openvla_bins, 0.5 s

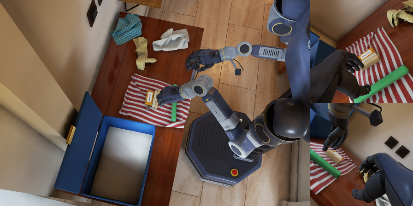R 184 -159 1281, -55 37 75, -83 -11 -55, 51, tips 15 14 124, 21 80 125, 4 80 125, -13 81 122, -28 82 109. L 69 -19 1255, -2 37 93, 99 13 -3, 46, tips 15 -17 125, 21 -77 125, 4 -78 125, -12 -78 122, -28 -80 109. Base. Camera 1233, 2 -37 -93

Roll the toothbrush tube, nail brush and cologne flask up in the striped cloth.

101 88 137 134 157 108 138 128 128 128 128 128 128 128 128 128 128 128 128 128 128 128 142 128 138 128 125 121 123 128 128 128 128 128 128 128 128 128 128 128 128 128 128 128 128 128 128
